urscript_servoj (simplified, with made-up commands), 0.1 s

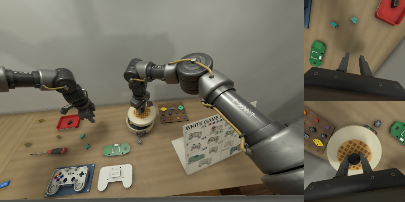R joints 91 -14 -110 57 -73 11 111, 574 48 143, 0 0 -100, -79 62 0, 33. L joints 101 42 -127 101 -58 2 -106, 529 338 126, 0 -1 -100, 96 30 0, 30. Torso joints 809. Base. Camera 158 -13 705, 65 0 -76, -1 -100 -1
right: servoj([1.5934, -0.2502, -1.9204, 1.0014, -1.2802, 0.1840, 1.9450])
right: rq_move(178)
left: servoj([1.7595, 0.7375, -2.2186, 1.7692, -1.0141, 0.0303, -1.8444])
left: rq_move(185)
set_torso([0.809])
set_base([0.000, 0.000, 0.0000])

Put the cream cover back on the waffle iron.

right: servoj([1.5698, -0.2986, -1.9453, 0.9295, -1.2607, 0.1974, 1.9298])
right: rq_move(200)
left: servoj([1.7672, 0.7269, -2.2149, 1.7619, -1.0224, 0.0421, -1.8411])
set_torso([0.807])
set_base([0.000, 0.000, -0.0001])
